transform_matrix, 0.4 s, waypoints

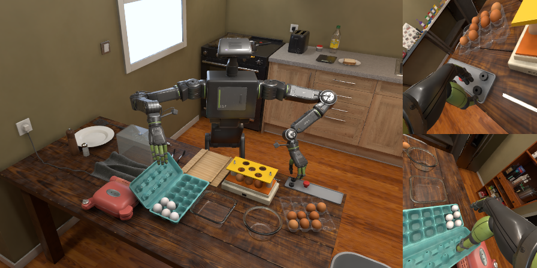R 523 -350 1056, 0 1 -100, 96 30 0, 96, tips 15 -12 123, 21 106 124, 4 106 125, -13 107 122, -28 104 102. L 365 342 818, 0 0 -100, -88 -47 0, 37, tips 15 -21 124, 23 -73 125, 7 -73 125, -10 -40 66, -21 -39 60. Base. Camera 1746 -165 1910, -86 0 -52, -1 100 1
right matrix: -0.296 0.955 0.001 0.523 0.955 0.296 0.010 -0.350 0.009 0.004 -1.000 1.056; gripper: 0.096; thumb: 0.015 -0.012 0.123; index: 0.021 0.106 0.124; middle: 0.004 0.106 0.125; ring: -0.013 0.107 0.122; little: -0.028 0.104 0.102
left matrix: 0.466 -0.885 0.000 0.365 -0.885 -0.466 -0.002 0.342 0.002 0.001 -1.000 0.818; gripper: 0.037; thumb: 0.015 -0.021 0.124; index: 0.023 -0.073 0.125; middle: 0.007 -0.073 0.125; ring: -0.010 -0.040 0.066; little: -0.021 -0.039 0.060
base: 0.000 0.000 0.000

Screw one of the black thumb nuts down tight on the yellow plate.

left matrix: 0.464 -0.886 -0.001 0.365 -0.886 -0.463 -0.002 0.341 0.001 0.002 -1.000 0.790; thumb: 0.015 -0.021 0.125; middle: 0.006 -0.073 0.125
